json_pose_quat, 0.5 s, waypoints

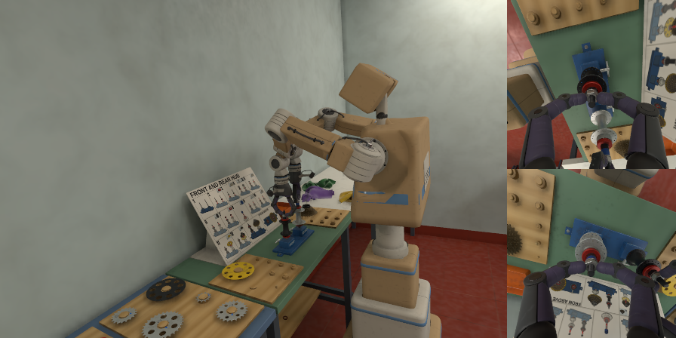R 402 -56 970, 0 0 -100, -25 97 0, 13, tips 0 -16 130, 0 14 131. L 404 73 949, 0 -1 -100, 98 -18 0, 12, tips 0 15 129, 0 -14 131. Base. Camera -199 1174 1426, 54 -81 -20, -84 -53 -11
{"right": {"position": [0.402, -0.056, 0.970], "rotation": [0.000, -0.125, 0.992, 0.000], "gripper": 0.013, "thumb": [0.000, -0.016, 0.130], "index": [0.000, 0.014, 0.131]}, "left": {"position": [0.404, 0.073, 0.949], "rotation": [0.003, 0.769, 0.639, -0.001], "gripper": 0.012, "thumb": [0.000, 0.015, 0.129], "index": [0.000, -0.014, 0.131]}, "base": [0.000, 0.000, 0.000]}

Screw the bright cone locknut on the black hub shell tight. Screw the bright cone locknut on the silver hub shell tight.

{"right": {"rotation": [-0.001, -0.075, 0.997, 0.001], "gripper": 0.000, "thumb": [0.000, -0.001, 0.121], "index": [0.000, -0.009, 0.115]}, "left": {"rotation": [0.002, 0.799, 0.601, -0.002], "gripper": 0.000, "thumb": [0.000, 0.002, 0.121], "index": [0.000, 0.009, 0.115]}}
